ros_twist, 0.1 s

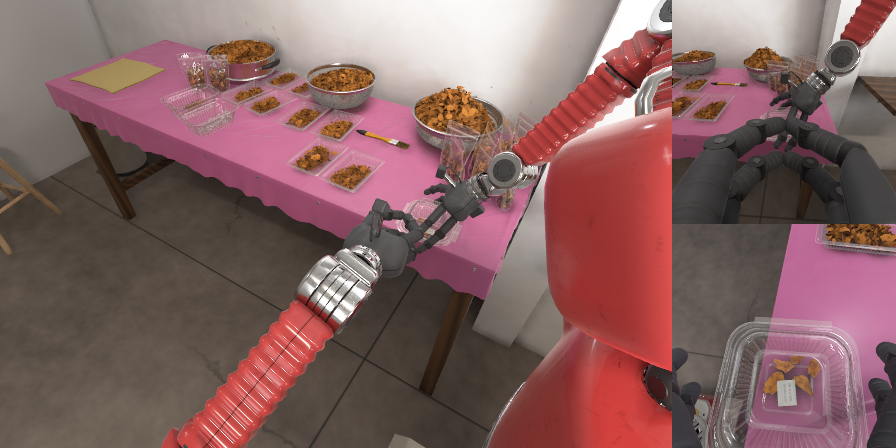R 395 -459 787, 62 11 -78, 17 -98 0, 126, tips 18 -91 136, 18 88 137, -18 88 138, -18 -88 138. L 370 -239 955, 4 -95 -31, -100 -4 0, 0, tips 18 7 146, 18 -6 146, -18 -7 146, -18 6 145. Camera 209 220 1414, 39 -61 -69, -84 -54 0

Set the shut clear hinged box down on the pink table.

right_twist: {linear: {x: 0.000, y: 0.000, z: 0.000}, angular: {x: 0.00, y: 0.00, z: 0.00}}
right_gripper: {position: 0.126}
right_thumb: {thumb_x: 0.000, thumb_y: 0.000, thumb_z: 0.000}
right_index: {index_x: 0.000, index_y: 0.000, index_z: 0.000}
right_middle: {middle_x: 0.000, middle_y: 0.000, middle_z: 0.000}
right_ring: {ring_x: 0.000, ring_y: 0.000, ring_z: 0.000}
left_twist: {linear: {x: 0.000, y: 0.000, z: 0.000}, angular: {x: 0.00, y: 0.00, z: 0.00}}
left_gripper: {position: 0.000}
left_thumb: {thumb_x: 0.000, thumb_y: 0.000, thumb_z: 0.000}
left_index: {index_x: 0.000, index_y: 0.000, index_z: 0.000}
left_middle: {middle_x: 0.000, middle_y: 0.000, middle_z: 0.000}
left_ring: {ring_x: 0.000, ring_y: 0.000, ring_z: 0.000}
